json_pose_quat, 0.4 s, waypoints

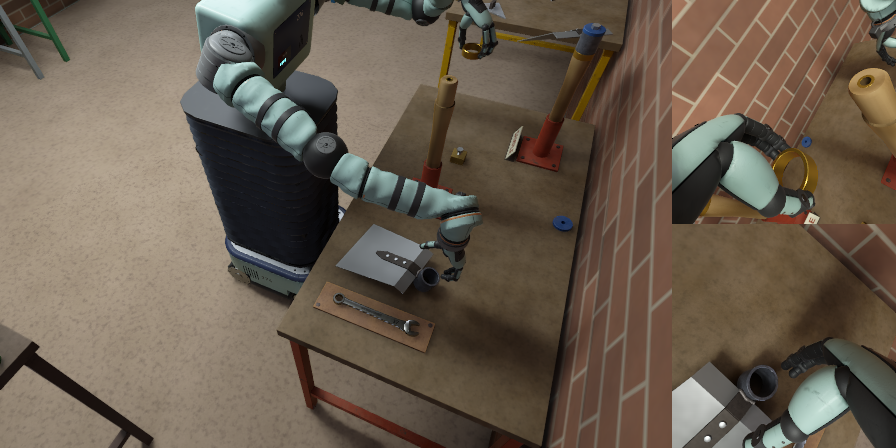R 620 -293 788, -59 13 -80, 78 -18 -60, 73, tips 13 -4 104, 18 82 105, 3 82 105. L 541 115 1080, 0 0 -100, -93 36 0, 42, tips 13 -12 105, 18 -66 105, 4 -67 105. Base. Camera 680 -907 1657, -28 56 -78, 91 42 -3
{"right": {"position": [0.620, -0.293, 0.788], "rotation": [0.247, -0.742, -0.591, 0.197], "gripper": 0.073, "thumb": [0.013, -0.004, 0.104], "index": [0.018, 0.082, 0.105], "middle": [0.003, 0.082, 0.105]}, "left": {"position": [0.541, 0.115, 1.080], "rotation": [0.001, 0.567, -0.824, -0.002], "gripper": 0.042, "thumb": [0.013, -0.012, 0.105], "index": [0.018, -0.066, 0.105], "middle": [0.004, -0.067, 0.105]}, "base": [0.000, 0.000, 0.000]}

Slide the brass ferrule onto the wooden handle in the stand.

{"right": {"position": [0.621, -0.294, 0.788], "gripper": 0.074}, "left": {"position": [0.519, -0.002, 1.100], "rotation": [0.003, 0.462, -0.887, 0.002], "gripper": 0.027, "thumb": [0.015, -0.038, 0.099], "index": [0.017, -0.049, 0.101], "middle": [0.003, -0.056, 0.102]}}
